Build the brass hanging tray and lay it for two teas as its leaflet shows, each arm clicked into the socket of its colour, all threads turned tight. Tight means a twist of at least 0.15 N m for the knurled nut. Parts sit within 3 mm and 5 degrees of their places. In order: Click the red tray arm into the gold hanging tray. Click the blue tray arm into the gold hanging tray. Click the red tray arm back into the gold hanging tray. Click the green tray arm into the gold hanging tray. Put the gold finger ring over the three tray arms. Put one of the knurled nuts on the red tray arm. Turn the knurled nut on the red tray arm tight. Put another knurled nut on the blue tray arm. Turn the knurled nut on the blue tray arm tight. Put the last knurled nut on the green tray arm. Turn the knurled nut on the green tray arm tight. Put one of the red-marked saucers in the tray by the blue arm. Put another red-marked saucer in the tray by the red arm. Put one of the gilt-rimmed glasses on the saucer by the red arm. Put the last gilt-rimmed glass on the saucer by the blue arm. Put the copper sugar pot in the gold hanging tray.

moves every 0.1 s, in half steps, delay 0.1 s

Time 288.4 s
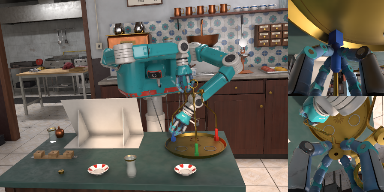C512 R549568587508599493527491404023t500482623i519500623m500518623r482500624e477516563 L532630598440579491565543437011t500513622i515500622m500488623r488500623e619543622

R500498500509604492500t500509495i487500494m500488494r513500493 Lt502484491m509530477r530499476
R502498501508592494500t500506497i492500496m500492496r509500496 Lt502484491m509530477r530499476
R502496501504550495500t500501500i499500500m500500501r501500500 Lt502484491m509530477r530499476
R502496501500498500500t500498501i503500501m500503501r497500501 Lt502484491m509530477r530499476
R500496500495444503500t500497501i504500501m500505501r496500501 Lt502484491m509530477r530499476
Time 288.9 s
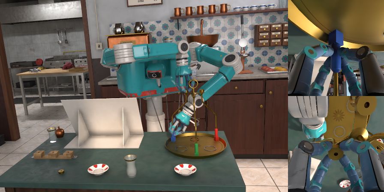C512 R549568587508599493455497411021t500482623i518500622m500517622r483500623e477516564 L532630598440579491565543437011t500513622i515500622m500488623r488500623e619543622

R500498500492410506500t500496500i505500500m500505500r496500500 Lt502484491m509530477r530499476
R500498500491396508500i503500500r496500500 Lt502484491m509530477
R500498500492410506500t500504499i497500500m500498500r503500499 Lt502484491m509530477
R500498500496450505500t500506498i493500498m500494498r508500497 Lt502484491m509530477
R499498502500502500500t500502500i499500500m500499500r502500500 Lt502484491m509530477
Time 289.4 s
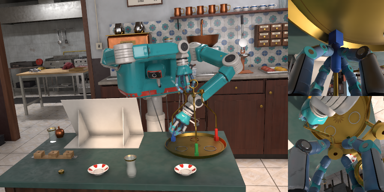C512 R549568586509599492524490403030t500479623i522500623m500522623r479500623e477516564 L532630598440579491565543437011t500513622i515500622m500488623r488500623e619543622

R499498502504556495500t500499500i496500500m500496500r503500500 Lt502484491m509530477
R500498500508590494500t500502499i497500499m500498500r503500499 Lt502484491m509530477
R500498500509604492500t500507497i490500496m500491497r510500496 Lt502484491m509530477
R500498500508592494500t500511495i486500492m500487493r515500492 Lt502484491m509530477
R500498500504552495500t500509496i488500494m500489494r513500494 Lt502484491m509530477
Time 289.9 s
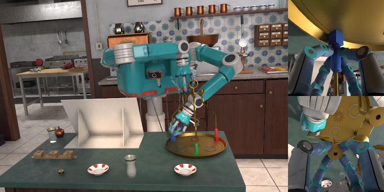C512 R549568586508599493475495403021t500482622i517500622m500516622r483500623e477516564 L532630598440579491565543437011t500513622i515500622m500488623r488500623e619543622

Rt500506498i492500496m500493497r509500496 Lt502484491m509530477
Ri491500496m500493497 Lt502484491m509530477
Rt500507497i490500495m500491496r511500495 Lt502484491m509530477
Rt500504498i494500497m500494497r507500497 Lt502484491m509530477
R500496500500498500500t500501500i499500500m500499500r501500500 Lt502484491m509530477
R500496500499482502500t500499500i501500500m500501500r499500500 Lt502484491m509530477
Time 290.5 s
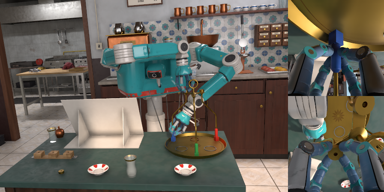C512 R549568586509599492454497411019t500483622i516500622m500515622r483500622e477516564 L532630598440579491565543437011t500513622i515500622m500488623r488500623e619543622

R500498500495444503500t500497500i502500500m500503500r498500500 Lt502484491m509530477
R500498500492410506500i502500499r498500499 Lt502484491m509530477r530499475
R499498502491396508500i502500500 Lt502484491m509530477r530499475
R499498502492410506500t500504500i498500501m500498501r499500500 Lt502484491m509530477r530499475
R499498502496450505500t500504500i498500501r498500501 Lt502484491m509530477
